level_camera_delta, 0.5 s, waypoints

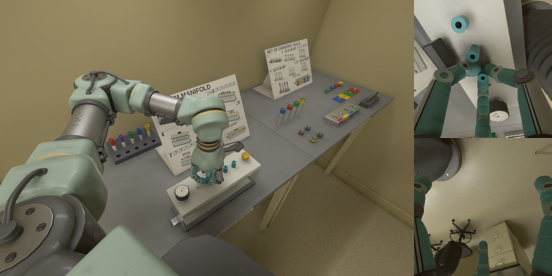R 530 172 -78, 0 100 0, 89 0 -45, 142, tips 0 -84 145, 73 42 146, -72 42 146. L 2 478 335, -1 100 0, 72 1 -69, 8, tips 0 11 146, 10 -7 145, -11 -6 145. Base. Head 35 42. Camera 612, 0 67 74, 100 0 0

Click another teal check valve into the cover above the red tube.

R500500502500500500500t500500500i500500500m500499500 L499497501500500500501t500482490i477514484m523514483 B500500500 E500500
